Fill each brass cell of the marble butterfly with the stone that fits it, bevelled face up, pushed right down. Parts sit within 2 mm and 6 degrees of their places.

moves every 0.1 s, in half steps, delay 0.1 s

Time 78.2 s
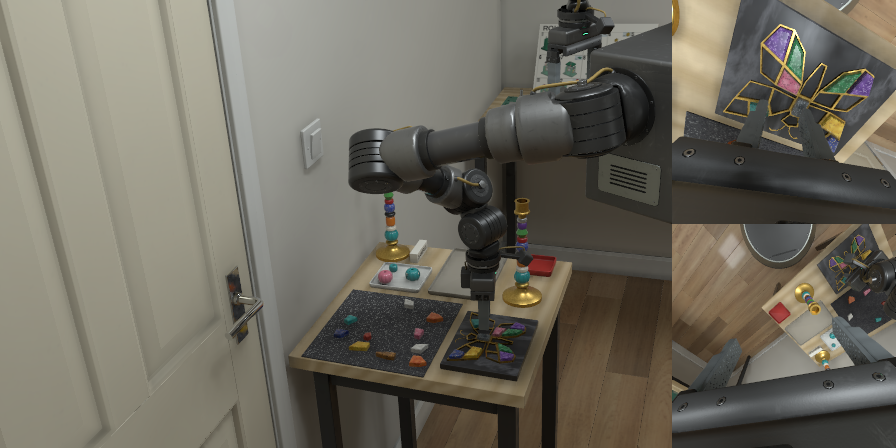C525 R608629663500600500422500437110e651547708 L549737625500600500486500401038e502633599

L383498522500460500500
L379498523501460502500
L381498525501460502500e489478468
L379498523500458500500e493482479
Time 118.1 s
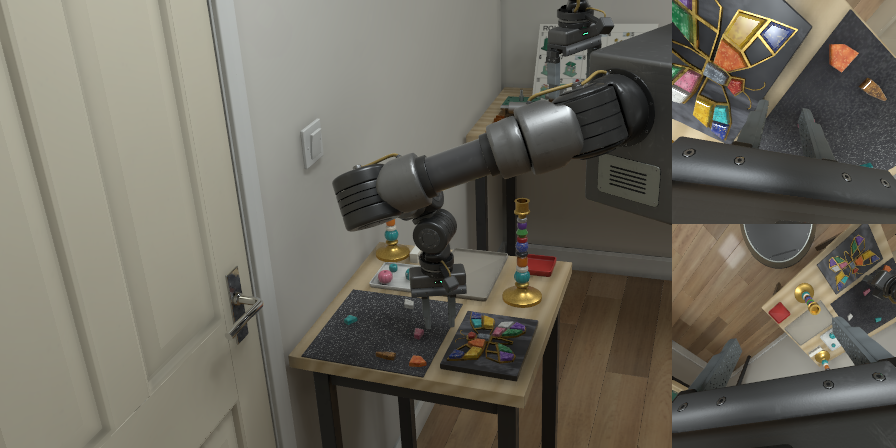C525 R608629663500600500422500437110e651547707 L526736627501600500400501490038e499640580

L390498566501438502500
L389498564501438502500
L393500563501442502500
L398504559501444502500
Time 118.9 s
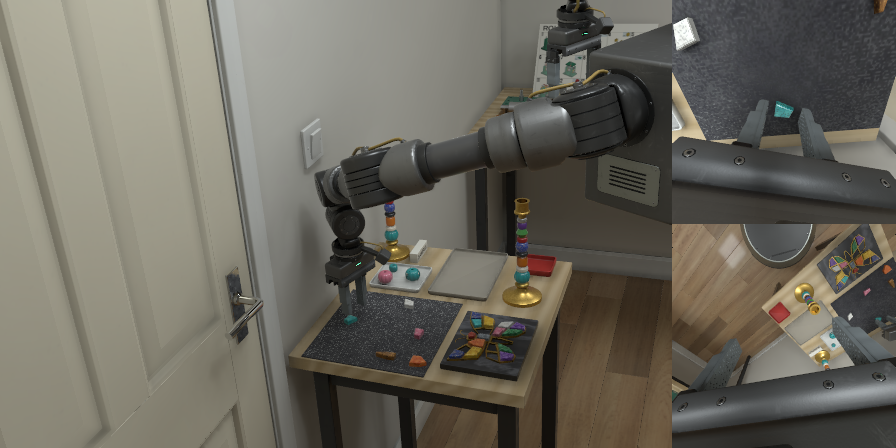C525 R607629663500600500422500437110e651547707 L485738650501600500436501423038e504641600

L496502501
hold
hold
L500516500
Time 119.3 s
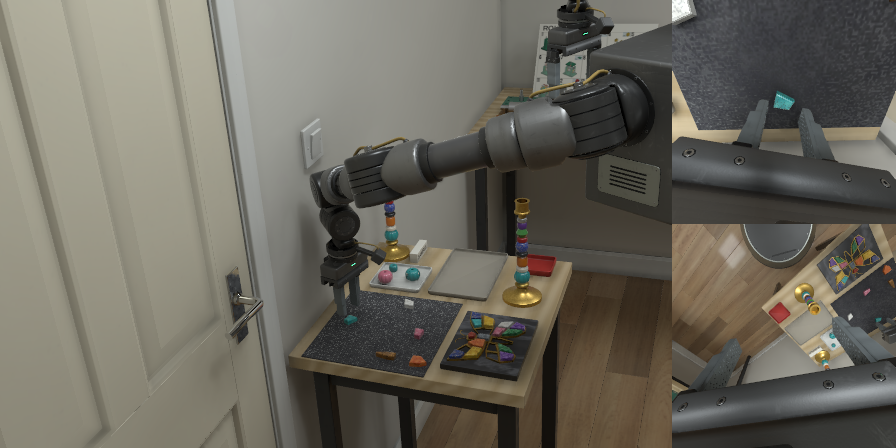C525 R608629662500600500422500437110e651547707 L484738651500600501438501421038e504641600

L500528500
L500532500
L500524500
L502514499
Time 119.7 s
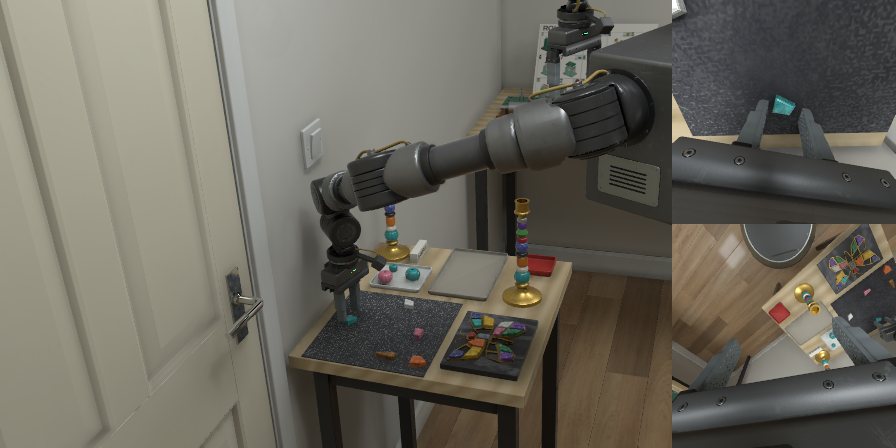C525 R608629663500600500422500437110e651547707 L484744651500600500438500421038e506645602

L500504500
hold
hold
L500498500500500500481
hold
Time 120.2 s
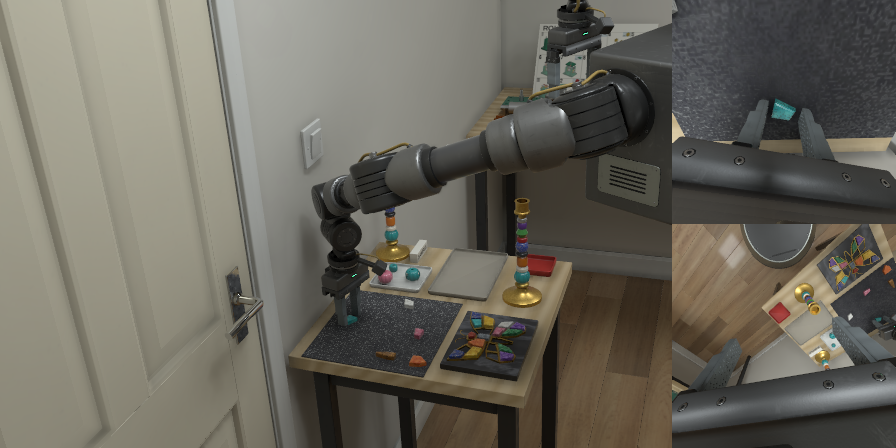C525 R608629663500600500422500437110e651547707 L484745651500600500438500422038e506645603

hold
hold
hold
hold
L500484500
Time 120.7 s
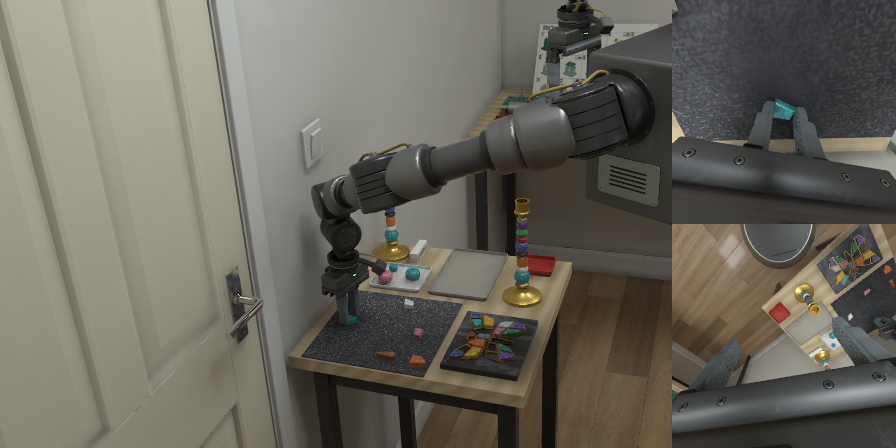C525 R608629663500600500422500437110e651547707 L484745651500600500438500422024e506645603

L502466499498502501500e488474491
L510458492498516501500e481466481
L524462483500534500500e477470470
L538474474499556498500
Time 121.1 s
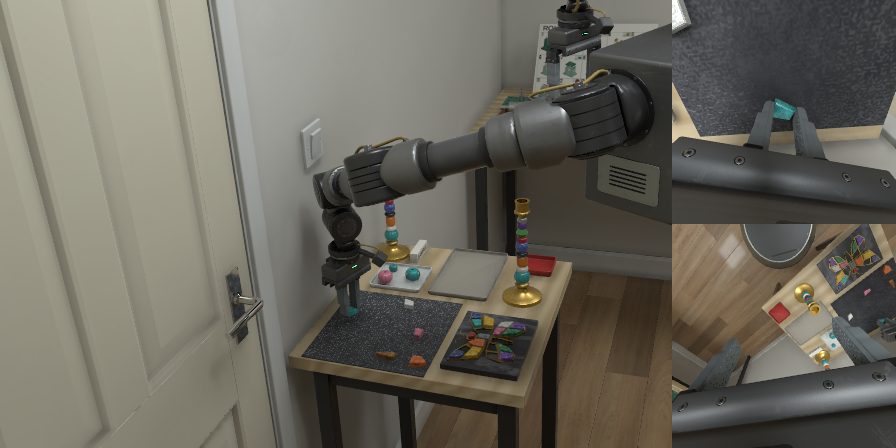C525 R608629663500600500422500437110e651547707 L486737649499600500429499430024e503639598

L549484466499576498500
L559494458500590500500
L563496457500598500500
L565498456499600498500e488480466
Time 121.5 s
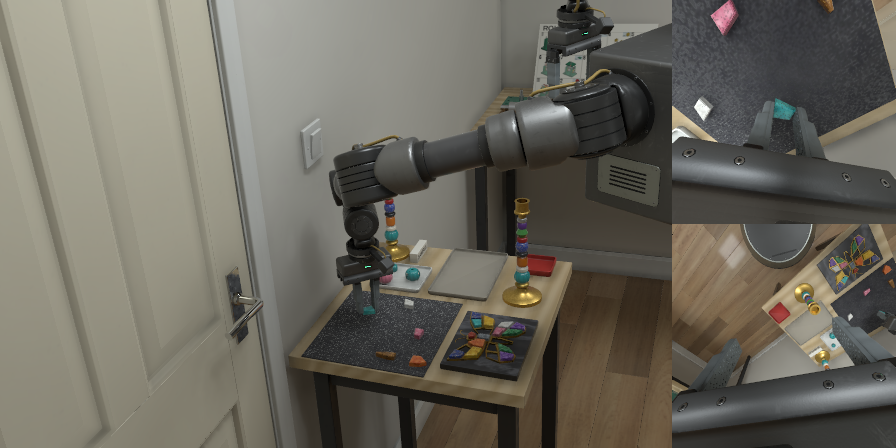C525 R608629663500600500422500437110e651547707 L498735641499600500401499486024e499636588

L565498456499600498500
L565500456499600498500
L564500454498600501500
L565500456500600500500
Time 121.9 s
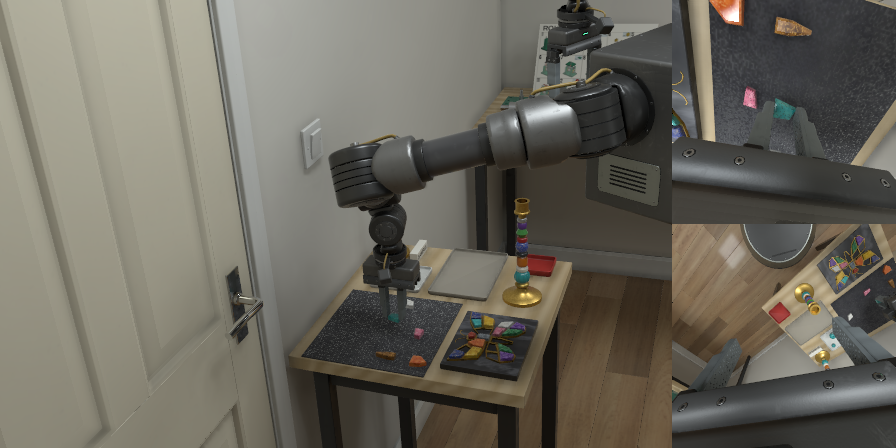C525 R608629663500600500422500438110e651547707 L512735631499600500418499557024e497633582

L565500456499600498500e496490489
L565500456497598499500
L565498456500600500500
L563500457500598500500
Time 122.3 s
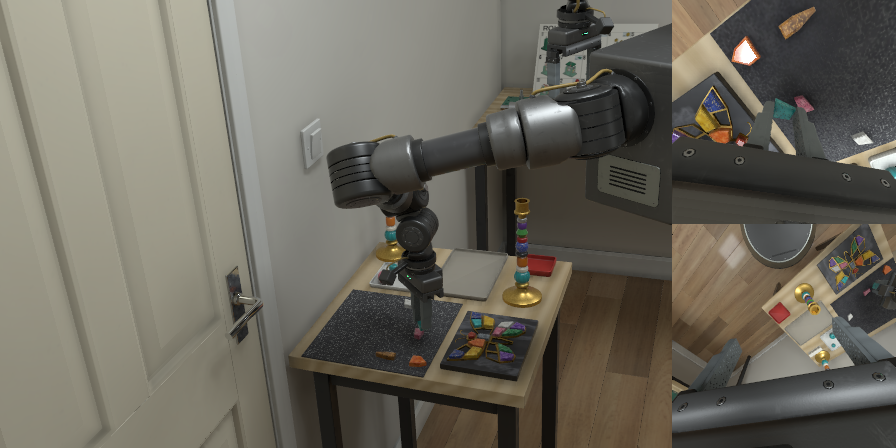C525 R608629663500600500422500437110e651547707 L526735622499600500478500598024e497632580

L564502454499598498500
L561506457499594498500e505510507
L554510462500586500500
L541514473500566500500
